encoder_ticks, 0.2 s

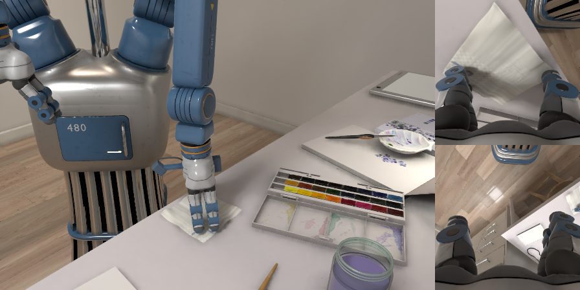R joints -16 33 3 110 -29 48 -51, 435 -66 238, 0 0 -100, 0 100 0, 115, tips 0 -72 116, 15 70 117, -15 70 117. L joints 5 52 -15 111 -45 17 34, 422 269 23, -1 7 -100, -100 -8 0, 111, tips 0 64 119, 15 -70 118, -15 -70 118. Torso joints 192. Camera 1077 258 490, -89 6 -46, 6 100 0
1871,2422,2082,3297,1723,2589,1473,115,0,-72,116,15,70,117,-15,70,117,2108,2644,1882,3308,1539,2241,2436,111,0,64,119,15,-70,118,-15,-70,118,192

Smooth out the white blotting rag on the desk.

1872,2421,2082,3299,1724,2589,1472,115,0,-72,116,15,70,117,-15,70,117,2086,2622,1863,3333,1537,2227,2450,96,0,58,117,15,-59,117,-15,-59,118,192
